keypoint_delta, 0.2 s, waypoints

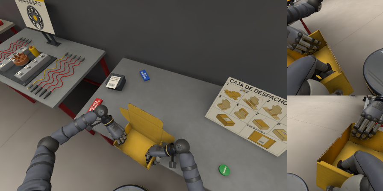R -31 870 123, -30 86 -41, -90 -11 42, 3, tips 17 38 124, 23 57 125, 3 55 124, -12 52 120, -27 53 109. L -232 859 242, -5 97 -25, -79 12 61, 8, tips 16 -40 122, 21 -63 125, 5 -62 125, -12 -62 120, -27 -62 109. Base. Camera 1702, -7 83 55, 100 8 0

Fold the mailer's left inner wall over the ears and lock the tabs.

R500502500494498501502499497t498530486i497481492m501493496r501496498l500500500 L501499500508500494495501503t503476489i499516494m499508496r500501500l500502500 B500500500
